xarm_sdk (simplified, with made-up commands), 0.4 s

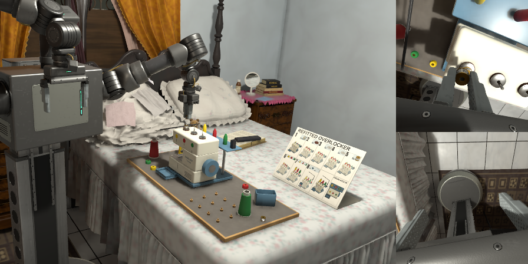R 371 -110 1223, 0 0 -100, 0 -100 0, 110. L 106 691 1004, 0 0 -100, 100 -8 0, 19. Base. Camera 1430 -672 1529, -64 70 -30, 72 69 7
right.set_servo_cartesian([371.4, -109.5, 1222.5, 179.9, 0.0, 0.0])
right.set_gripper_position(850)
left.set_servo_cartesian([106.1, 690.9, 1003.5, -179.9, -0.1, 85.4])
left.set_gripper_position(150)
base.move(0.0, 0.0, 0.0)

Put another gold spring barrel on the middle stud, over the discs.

right.set_servo_cartesian([371.2, -109.5, 1222.6, 180.0, 0.0, 0.0])
left.set_servo_cartesian([182.3, 662.3, 1017.5, -180.2, 0.5, 82.9])
left.set_gripper_position(0)
base.move(0.0, -0.1, 0.0)
